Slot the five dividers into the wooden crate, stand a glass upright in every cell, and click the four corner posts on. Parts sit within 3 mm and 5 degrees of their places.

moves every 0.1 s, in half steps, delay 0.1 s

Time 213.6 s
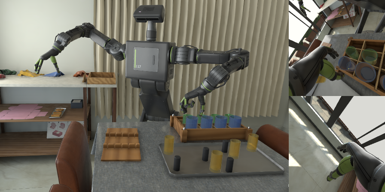C514 R360554596500600500413501451096t515488623i521606624m504606625r487607622l472604602e400489681 L560584512500600502585501448061t515491625i523415626m506415625r490459565l478460558e626520554

L421500397e402486409
L423506398l500501501e395502419
L427512403497500501500e392510431
L435516413e392516443
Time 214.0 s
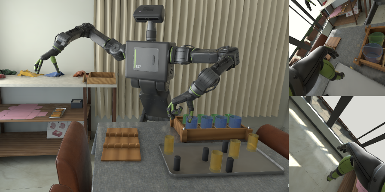C514 R360554596500600501413501451096t515488623i521606624m504606625r487607622l472604602e400489681 L543585489500600502585501448061t515491625i523415626m506415625r490459566l479461559e605517534

L445522429e402526456
L459528445e414530471
L477530466497498501500e444532483
L490528482e469530492
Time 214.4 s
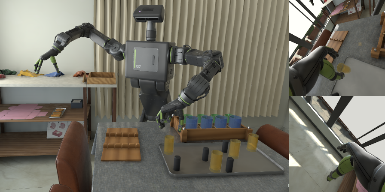C514 R359554596500600501413501451096t515488623i521606624m504606625r487607622l472604602e400488681 L532590475500600501585500448061t515491625i523415626m506415625r490459566l479461559e583522524

L500518493e486520496
L503508499
L502500501
hold
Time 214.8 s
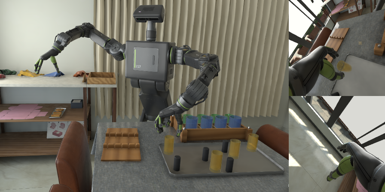C514 R360554596500600500413501451096t515488623i521606624m504606625r487607622l472604602e400488681 L531593473500600500586500449061t515491625i523415626m506415625r490459566l479461559e579526523

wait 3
L503498502
hold
L504498500
hold
